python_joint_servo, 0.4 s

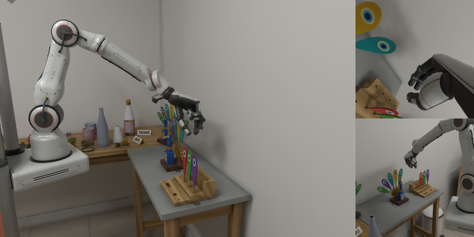R joints 27 11 112 125 -25 -140, 576 -367 263, -15 -50 -86, 94 -33 3, 16, tips 21 47 177, 34 85 178, 9 85 178, -14 57 94, -30 55 84. Torso joints 542. Base. Camera -216 -1137 578, 66 72 -23, 74 -67 0
arm.servo_j([0.467, 0.201, 1.962, 2.181, -0.444, -2.436])
arm.gripper.move(0.016)
arm.move_thumb(0.021, 0.047, 0.177)
arm.move_index(0.034, 0.085, 0.178)
arm.move_middle(0.009, 0.085, 0.178)
arm.move_ring(-0.014, 0.057, 0.094)
arm.move_little(-0.030, 0.055, 0.084)
torso.move(0.542)
base.move(0.000, 0.000, 0.000)

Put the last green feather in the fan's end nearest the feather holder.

arm.servo_j([0.560, 0.182, 2.104, 1.698, -0.421, -2.088])
arm.move_index(0.034, 0.084, 0.178)
arm.move_little(-0.030, 0.056, 0.084)
